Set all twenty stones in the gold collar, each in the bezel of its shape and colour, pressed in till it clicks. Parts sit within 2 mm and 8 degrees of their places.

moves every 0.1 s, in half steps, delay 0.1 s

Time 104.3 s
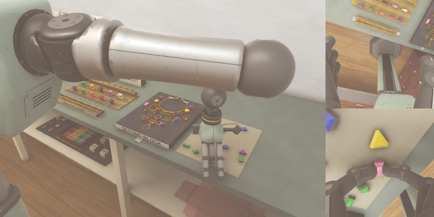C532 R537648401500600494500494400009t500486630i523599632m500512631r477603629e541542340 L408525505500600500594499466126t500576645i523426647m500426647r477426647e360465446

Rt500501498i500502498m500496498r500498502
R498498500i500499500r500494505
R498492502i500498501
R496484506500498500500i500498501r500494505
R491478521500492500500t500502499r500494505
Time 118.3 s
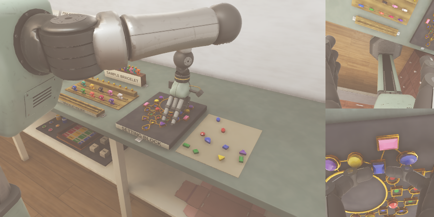C532 R516641461496600494446493416017t500481629i523595636m500516630r477590639e536537400 L408525505500600500594500466126t500576645i523426647m500426647r477426647e360465446

hold
R498498498r500500499
R498492498498500500500
R496488496496500502500
R487486487496498502500i500503498r500505497
R483490477496498502500i500505496m500501500r500506496
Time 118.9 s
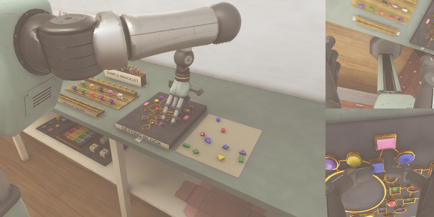C532 R515640460495600492446491416018t500481629i523595636m500516630r477590638e536537400 L408525505500600500594500466126t500576645i523426647m500426647r477426647e360465446

R487502483t500501500r500507495
R496514494r500507495
R500520500i500504496
R500524500r500504497
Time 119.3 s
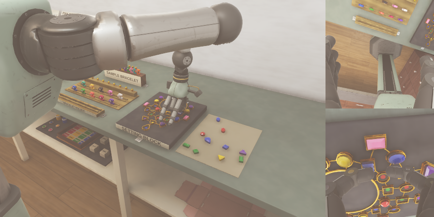C532 R513641458494599492447490416015t500484626i523600632m500517630r477599632e536537399 L408525504501600500594499466126t500576645i523426647m500426647r477426647e360465446

Rt500497504r500503498
R498518494t500495505i500504496
R498516494t500494506i500503498
Rt500492508
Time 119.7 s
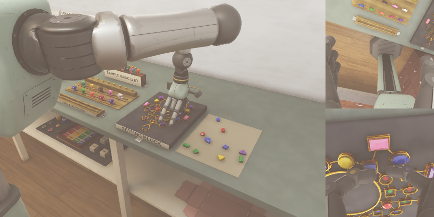C532 R514641458494600492447490416013t500486624i523599633m500517630r477602630e536538400 L408525504501600500594499466126t500576645i523426647m500426647r477426647e360465446

R498512492t500489509i500504496m500502500
R497496490t500487510i500502498m500503500
R501480488t500486510i500502498
R512480475t500487508r500500499
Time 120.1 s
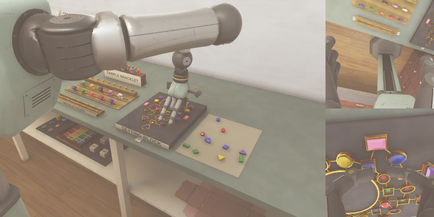C532 R514639457494599491447490416023t500478631i523602630m500519630r477602630e537537398 L408525505501600500594499466126t500576645i523426647m500426647r477426647e360465446

R521484459t500492503
R532490440500498500500t500502498r500501499
R539496425502496500500t500506495r500504496
R543500417502496498500t500507496r500504496e521498421
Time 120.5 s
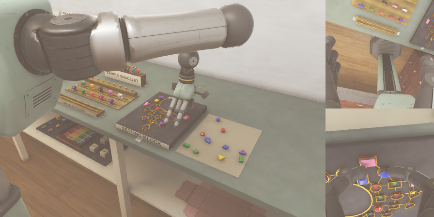C532 R521637445494599492448490415028t500474632i523602629m500520630r477600632e541536385 L408525505500600500594499466126t500576645i523426647m500426647r477426647e360465446

R545502419502496498500e517498421
R545504419r500504496
R543506419502496500500t500501499r500504496
R543508417r500504496
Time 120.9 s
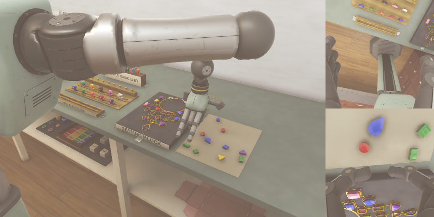C532 R531639427495600493450492414023t500479629i523602629m500520630r477600632e544537365 L408525505500600500594500466126t500576645i523426647m500426647r477426647e360464446

R545510417500496498500
R543510419500496498500
R541512419502496498500
R538512427
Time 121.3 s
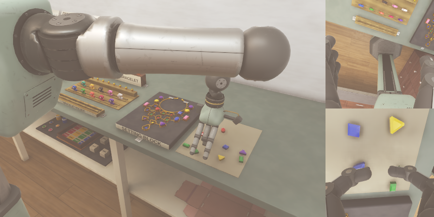C532 R540641412496600494452493412023t500479629i523602629m500520630r477599632e544539351 L408525505500600500594499466126t500576645i523426647m500426647r477426647e360464446

R530512442500498498500
R520514461500498498500
R511514477
R505508490
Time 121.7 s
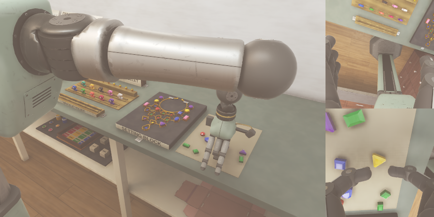C532 R546644401497600494454494411023t500479629i523603629m500520630r477599632e541541339 L408525504500600500594499466126t500576645i523426647m500426647r477426647e360465446

hold
hold
hold
R498502500
R500506500
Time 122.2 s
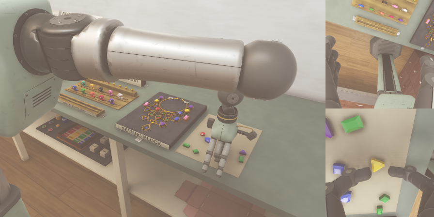C532 R547645400497600494454494412023t500479629i523603629m500520630r477599632e541541338 L408525505500600500594500466126t500576645i523426647m500426647r477426647e360465446

R500508500
R498508500
R496506498
hold
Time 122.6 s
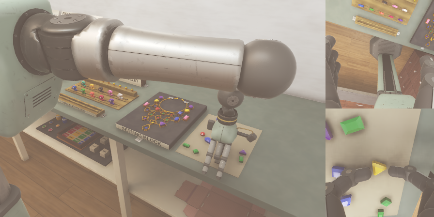C532 R547648400497600494454494412023t500479629i523603629m500520630r477599632e541542339 L408525505500600500594500466126t500576645i523426647m500426647r477426647e360465446

R498500498
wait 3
Rt500503500m500497500r500503497
Rt500505500m500495500
R498496500
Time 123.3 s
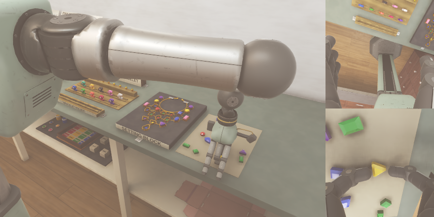C532 R547648400497600494454494412023t500479629i523603629m500519630r477599632e541542339 L408525505500600500594500466126t500576645i523426647m500426647r477426647e360465446

Rt500504500m500495500
Rt500503500
Rt500499500i500499501m500498499
Rt500500499i500495504m500496498r500501499
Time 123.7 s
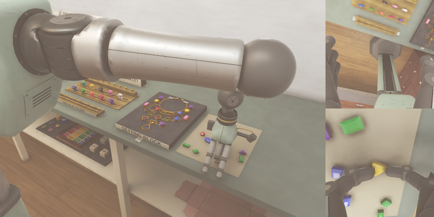C532 R547647400497600494454494412015t500483629i523602629m500515631r477599633e541542339 L408525505500600500594499466126t500576645i523426647m500426647r477426647e360465446

Ri500494505r500499501
R496494498t500502499i500494505m500495498r500498502
R494488500i500494505m500496498
R486480507i500494505r500499501
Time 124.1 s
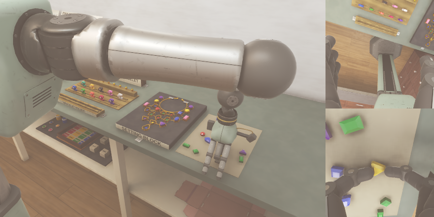C532 R547647400497600494454494412015t500482629i523596634m500514631r477597635e541541339 L408525505500600500594500466126t500576645i523426647m500426647r477426647e360465446

R473472516i500494504r500499501
R456470531i500497502
R437474546500502500500
R427478555500504500500i500498501r500499501
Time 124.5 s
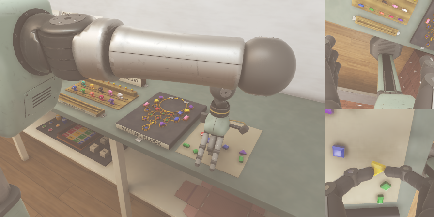C532 R538641407497600495453494412015t500482629i523591638m500514631r477596635e542541343 L408525504500600500594500466126t500576645i523426647m500426647r477426647e360465446

R425482553500504500500
R423482555e509484572 Le506502500
R423484555500502500500e509482580
R425486555500504500500e501486584
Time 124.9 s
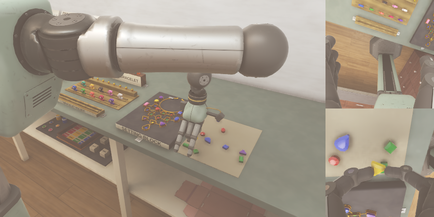C532 R524638418497600495451494413015t500482629i523589639m500514631r477595636e544539354 L408525505500600500594500466126t500576645i523426647m500426647r477426647e360465446

R423488555e499488586
R425490555500502500500e495488586
R421492555500504500500e490490591
R423494555e484492591
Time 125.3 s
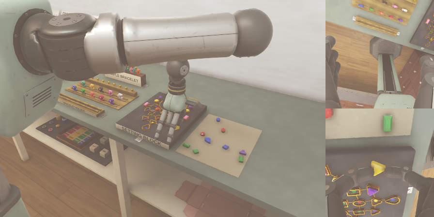C532 R505636431497600494449494414015t500482629i523589639m500514631r477595636e543535378 L408525505500600500594500466126t500576645i523426647m500426647r477426647e360465446

R423494557502502502500e476494590
R429498553502504502500
R439504542
R454510531500502500500
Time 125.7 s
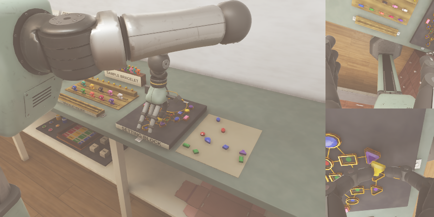C532 R490636442497600495447494416015t500482629i523589639m500514631r477595636e538535396 L408525505500600500594500466126t500576645i523426647m500426647r477426647e360464446

R471514518
R486514507
hold
R498500498
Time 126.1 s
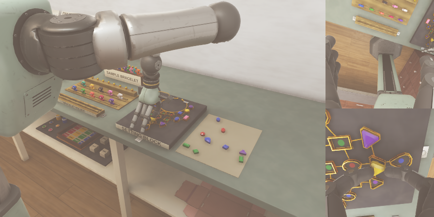C532 R487639445496600495446493416015t500482629i523589639m500514631r477595636e535537401 L408525505500600500594500466126t500576645i523426647m500426647r477426647e360464446

hold
hold
R500500500500502500500
R500502500
R500502500500502500500
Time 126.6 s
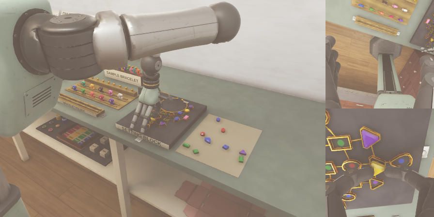C532 R487639445496600495446493416015t500482629i523589639m500514631r477595636e536537401 L408525505501600500594499466126t500576645i523426647m500426647r477426647e360464446

R500502498
R498504498
R498506498
hold
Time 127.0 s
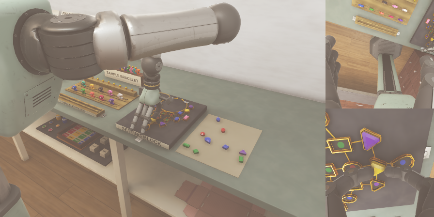C532 R487640445496600495445493417015t500482629i523589639m500514631r477595636e535538401 L408525505500600500594500466126t500576645i523426647m500426647r477426647e360464446

hold
hold
Rt500502499m500498499
Rt500500499m500499500
Rt500499500m500501500
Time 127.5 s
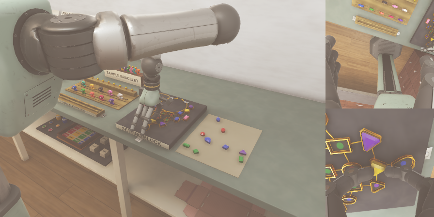C532 R487641445496600495445493417015t500482629i523589639m500514631r477595636e536538401 L408525505500600500594500466126t500576645i523426647m500426647r477426647e360464446

hold
Rt500498500m500502500
Rt500498500i500506496m500504500r500503497
Ri500510493r500505495
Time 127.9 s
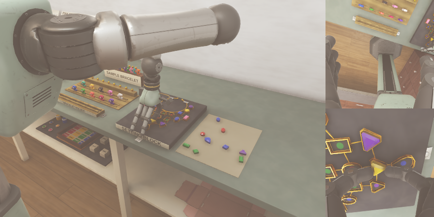C532 R487641445496600495445493417016t500481629i523589639m500515631r477595636e535538401 L408525505500600500594500466126t500576645i523426647m500426647r477426647e360464446

Ri500511492r500504496
Ri500508493
Ri500505496r500503497
Ri500503497
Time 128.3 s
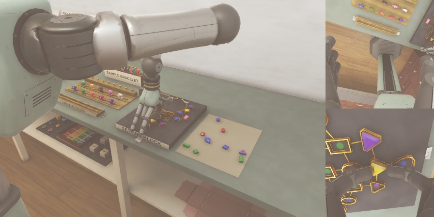C532 R487641445496600495445493417021t500480629i523599632m500518631r477595636e535538401 L408525505500600500594500466126t500576645i523426647m500426647r477426647e360464446

Ri500502498
R498494500i500501499
R498490500496500502500
R494488492494500504500r500505496
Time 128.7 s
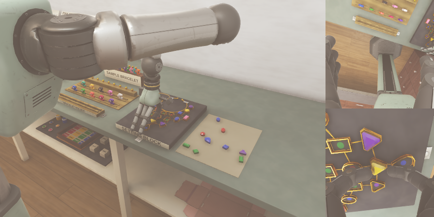C532 R487640445495600493445492417021t500480629i523602629m500518631r477594637e535537401 L408525505500600500594500466126t500576645i523426647m500426647r477426647e360464446

R485488479494500502500
R485496477
R491510489
R498518498r500504497
